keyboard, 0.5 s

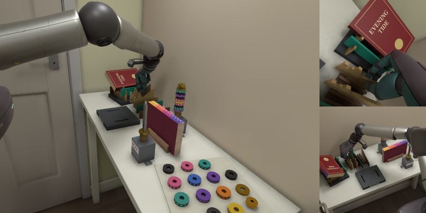R -53 331 933, 17 98 5, -57 5 82, 1, tips 16 39 124, 24 55 125, 7 55 125, -10 40 63, -21 39 57. Camera 414, 3 40 91, 100 -8 0

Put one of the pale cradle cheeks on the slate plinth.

> r2 s1 x1 index -1 -2 0 middle -1 -1 0 ring 0 1 -4 little 0 1 -4
